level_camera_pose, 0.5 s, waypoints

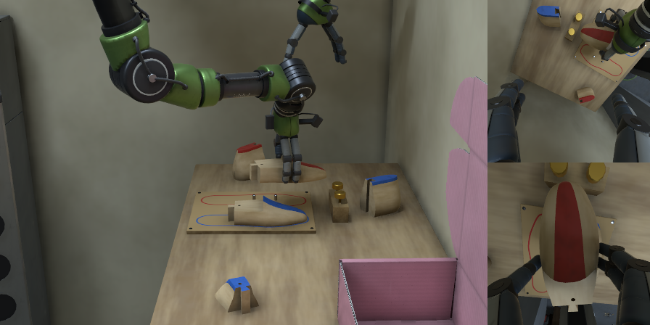R 87 555 1493, 0 100 -1, 21 -1 -98, 76, tips 0 -46 145, 12 49 146, -12 45 147. L 165 329 1647, -1 100 0, -93 -1 -37, 126, tips 0 75 145, 12 -74 147, -12 -74 147. Base. Camera 669, -1 34 94, 100 2 0
R522639623500600499521499402076t500500500i500500500m500500500 L541582662499600500407499463126t500500500i500500500m500500500 B500500500

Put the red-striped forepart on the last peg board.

R510652639500600500497500400061t500528495i500476498m500476497
